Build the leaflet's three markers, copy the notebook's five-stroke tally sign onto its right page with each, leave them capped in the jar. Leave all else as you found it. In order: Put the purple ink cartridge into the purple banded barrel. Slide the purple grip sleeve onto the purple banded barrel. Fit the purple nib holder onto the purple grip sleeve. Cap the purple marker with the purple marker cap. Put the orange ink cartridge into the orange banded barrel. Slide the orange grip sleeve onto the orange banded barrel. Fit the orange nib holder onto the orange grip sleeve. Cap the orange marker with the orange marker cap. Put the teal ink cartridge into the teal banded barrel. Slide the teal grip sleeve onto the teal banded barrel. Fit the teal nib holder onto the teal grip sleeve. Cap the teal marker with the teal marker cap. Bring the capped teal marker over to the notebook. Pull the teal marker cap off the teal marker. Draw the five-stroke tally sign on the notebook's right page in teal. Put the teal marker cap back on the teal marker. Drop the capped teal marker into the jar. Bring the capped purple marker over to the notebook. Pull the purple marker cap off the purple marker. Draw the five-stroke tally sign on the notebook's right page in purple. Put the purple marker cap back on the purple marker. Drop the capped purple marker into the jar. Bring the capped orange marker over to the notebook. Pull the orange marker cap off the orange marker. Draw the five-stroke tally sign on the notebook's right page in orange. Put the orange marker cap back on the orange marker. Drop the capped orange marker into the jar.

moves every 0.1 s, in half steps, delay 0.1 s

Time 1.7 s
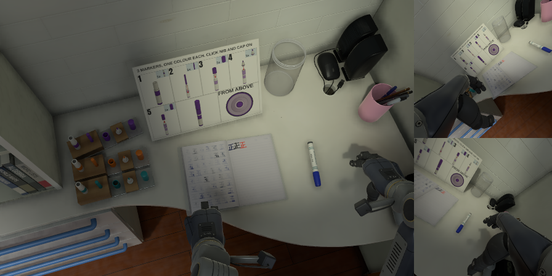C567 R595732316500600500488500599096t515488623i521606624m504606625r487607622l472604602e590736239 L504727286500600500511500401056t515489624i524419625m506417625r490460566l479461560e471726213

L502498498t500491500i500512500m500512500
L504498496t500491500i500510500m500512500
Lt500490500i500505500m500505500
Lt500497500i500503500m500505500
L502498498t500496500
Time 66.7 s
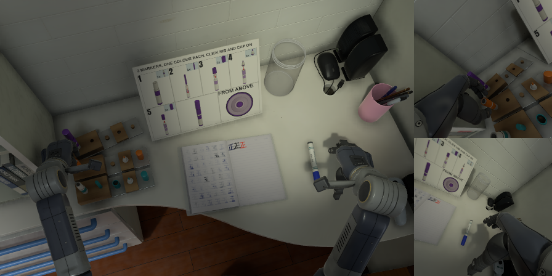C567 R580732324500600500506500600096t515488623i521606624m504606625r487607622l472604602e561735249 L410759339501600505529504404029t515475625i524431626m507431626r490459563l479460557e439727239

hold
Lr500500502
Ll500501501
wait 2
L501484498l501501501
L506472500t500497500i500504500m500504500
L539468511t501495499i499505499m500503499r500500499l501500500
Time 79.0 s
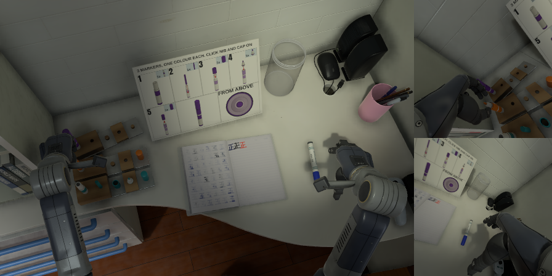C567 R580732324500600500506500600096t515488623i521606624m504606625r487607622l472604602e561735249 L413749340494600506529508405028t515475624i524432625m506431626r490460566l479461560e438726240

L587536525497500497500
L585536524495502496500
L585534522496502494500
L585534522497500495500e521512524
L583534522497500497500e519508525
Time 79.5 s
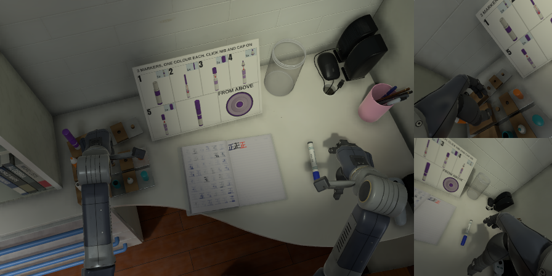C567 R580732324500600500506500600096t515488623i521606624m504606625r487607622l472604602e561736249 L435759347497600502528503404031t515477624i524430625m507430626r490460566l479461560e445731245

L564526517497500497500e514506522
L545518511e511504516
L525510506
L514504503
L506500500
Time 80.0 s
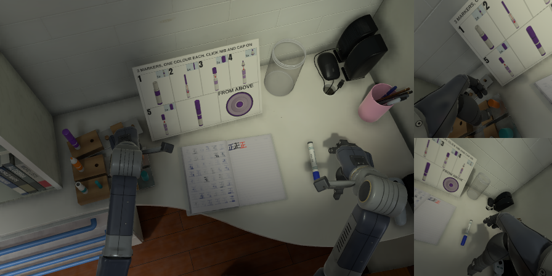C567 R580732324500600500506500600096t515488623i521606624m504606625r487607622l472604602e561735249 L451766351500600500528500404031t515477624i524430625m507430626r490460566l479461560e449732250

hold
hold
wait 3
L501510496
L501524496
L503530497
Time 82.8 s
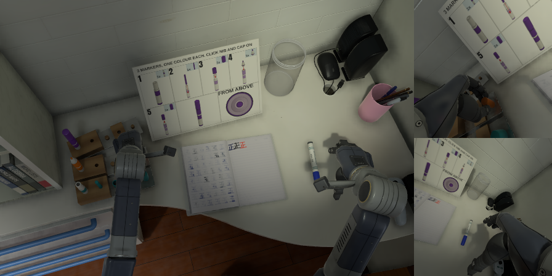C567 R580732324500600500506500600096t515488623i521606624m504606625r487607622l472604602e561736249 L451773351500600500528500404012t515468624i524439625m507443626r490460562l479460556e451734249

L501482498t501494498r500499498
L499464497
L487442494r500499498
L472422490e465474509
L464410488e458466511
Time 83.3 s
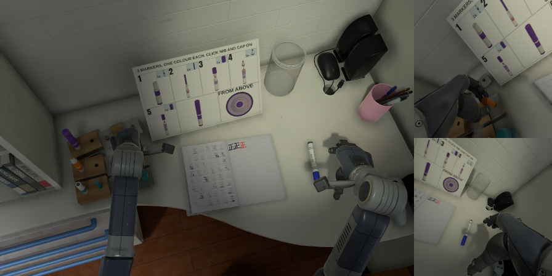C567 R580732324500600500506500600096t515488623i521606624m504606625r487607622l472604602e561736249 L450766351500600500528500404012t516468624i524439625m507443626r490459559l479459554e449733250

L462406487i499503499e458464513
L456410485
L445420482m499503498l500500499
L427446478t500493498m499504498r500499499
L411472475
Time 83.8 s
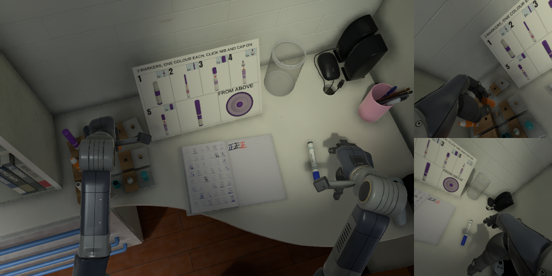C567 R580732324500600500506500600096t515488623i521606624m504606625r487607622l472604602e561736249 L436741347500600500528500404012t516468624i524439625m506443625r490458558l479459553e437723251

L406490473i500504499m500503499e479482476
L408496471e479482476
L426498475
L451498484
L472498490
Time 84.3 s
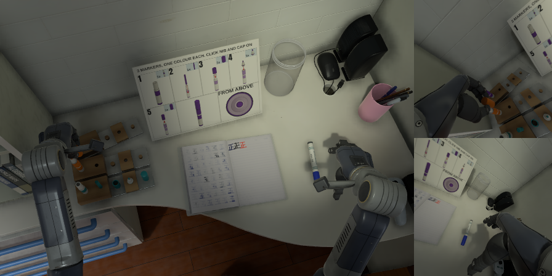C567 R580732324500600500506500600096t515488623i521606624m504606625r487607622l472604602e561736249 L414739341500600500528500404012t515468624i524439625m506443625r490458558l478459553e433719246

L485498495
hold
hold
hold
hold
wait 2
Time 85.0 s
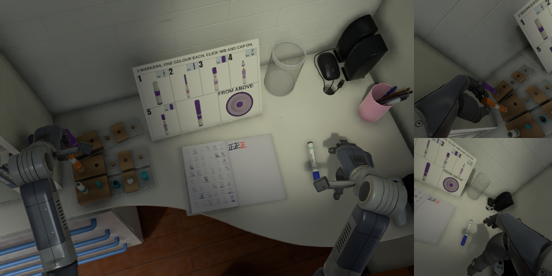C567 R580732324500600500506500600096t515488623i521606624m504606625r487607622l472604602e561736249 L409739340500600500528500404012t515468624i524439625m506443625r490458558l478459553e432719245

L502502494502500501500
L503508492504500499500
L503518492504500499500
L501524496
L503526499
L503526499
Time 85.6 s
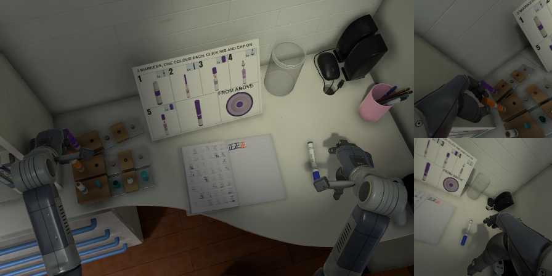C567 R580732324500600500506500600096t515488623i521606624m504606625r487607622l472604602e561736249 L409744339500600502528502404012t515468624i524439625m506443625r490458558l478459553e435722243

L503520499
L501512496
L501504496
hold
hold
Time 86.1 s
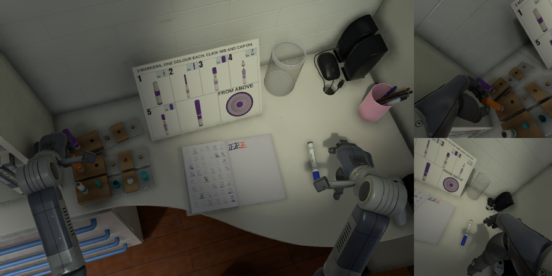C567 R580732324500600500506500600096t515488623i521606624m504606625r487607622l472604602e561736249 L409748339500600502528502404012t515468624i524439625m506443625r490458558l478459553e436724243

L503502499t501491498i498505498m500504498
L503506499t502484495i498509497m500508497
L503508499t503476491i497513495m499511495
L503510499t503476491r499500499l500499499
L503510499
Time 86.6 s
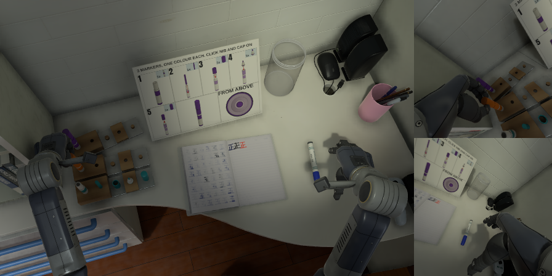C567 R581732324500600500506500600096t515488623i521606624m504606625r487607622l472604602e561736249 L410749339500600503528503404010t515467624i523440625m506444625r490458558l478459552e437724243

L501510496r500499498l500499499
hold
hold
L503510497
L503512497
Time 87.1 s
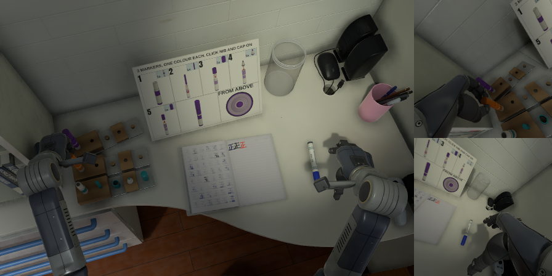C567 R581732324500600500506500600096t515488623i521606624m504606625r487607622l472604602e561736249 L409749339500600503528503404009t515466624i523439625m505445625r490457556l478458551e437724243

L503512497
hold
hold
L503502497t501481494i499511497m500505498
L503494497t501487496i499507498m500503499
L503494499t500496499i500503499m500501499
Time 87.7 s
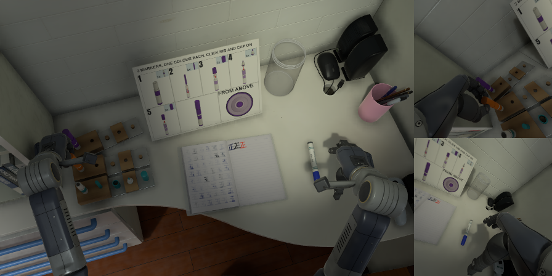C567 R580732324500600500506500600096t515488623i521606624m504606625r487607622l472604602e561736249 L409749339500600503528503404009t515466624i523439625m505445625r490457556l478458551e437725243

Lt500501500i499500500m500500499e494494498
Lt500502500i499498500m500499500
Lt500503500i499497500m500497500
Lt500504500i500496500m500496500
Lt500508500i501492500m500487500r500502503l501502502
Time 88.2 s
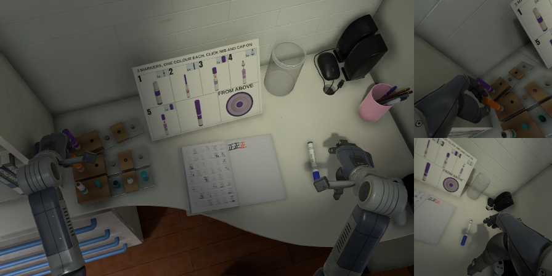C567 R580732324500600500506500600096t515488623i521606624m504606625r487607622l472604602e561736249 L410748339500600502528502404015t515470624i522436625m505442625r490457556l478458551e436724242

Lt500506500i501495500l500501503
Li501497500m501492500r500502507l500502505
Lm501497500r500500504
Lr500501503
Li500499500r500500502l501500502
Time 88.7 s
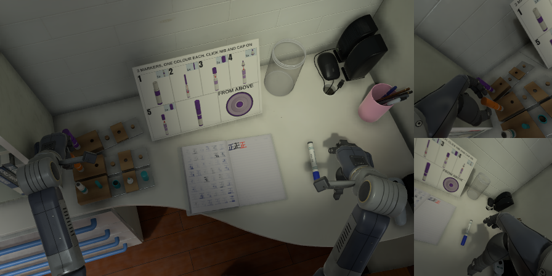C567 R580732324500600500506500600096t515488623i521606624m504606625r487607622l472604602e561736249 L410748339500600502528502404031t515476624i524430625m506430625r490460563l478461557e436724242

hold
Lr500500502
Lr500500502l500500502
L503494497
L503482499
L504466495t500497500i500504500m500504500
L521452482500504500500t500496500i500505500
L541448465498510499500t500496500i500505500m500504500
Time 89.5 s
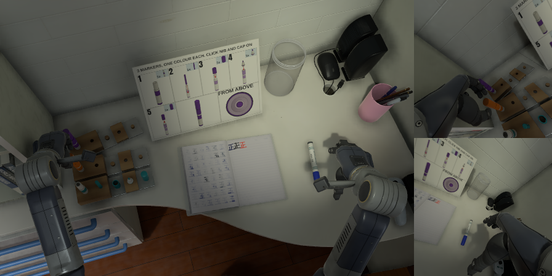C567 R580732324500600500506500600096t515488623i521606624m504606625r487607622l472604602e561736249 L410744338500600502528502404029t515475624i524431625m506432625r490459566l479461559e435722242

L553476455497514501500t500497500i500505500m500504500
L558516452497514501500t500497500m500504500e527528463
L547556461498514499500t500501500i500501500m500499500e540538463
L530578474498512499500t500496499i500502499m500502499r500500499l500500499e546538471
L520570485498510499500t500498500i500501500m500501500r500500501l500501500
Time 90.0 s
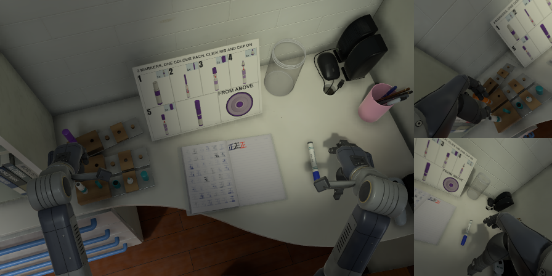C567 R581732324500600500506500600096t515488623i521606624m504606625r487607622l472604602e561735249 L422744329500600501517501402019t515471624i524437625m506436625r490459566l479461559e440728235

L514548490498506499500i500502500r500501500
L507528492498504499500t500495499i500503499m500503499r500500498l501500498
L506514496t500500501i500499500m500500501r499500500l501500500
L503504497r500500501
Lt500502501m500499501
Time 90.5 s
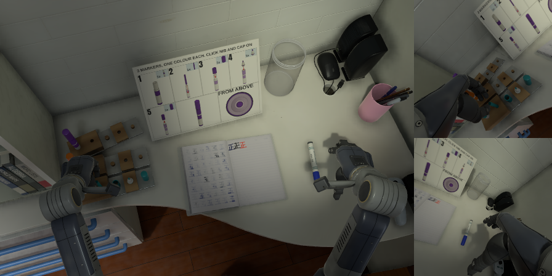C567 R580732324500600500506500600096t515488623i521606624m504606625r487607622l472604602e561735249 L425757326500600499512499401013t515467624i524440625m506439624r490460564l479461558e447733232

hold
hold
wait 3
L503510499502500501500
L503522499
L503528499
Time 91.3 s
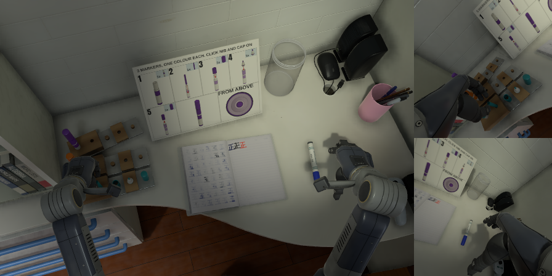C567 R580732324500600500506500600096t515488623i521606624m504606625r487607622l472604602e561735249 L425760326500600500512500401016t515469625i524437625m506437625r490460566l479461559e449734231

L501524498
L501514498
hold
hold
Lt500495500i500504500m500505500
Lt500494500
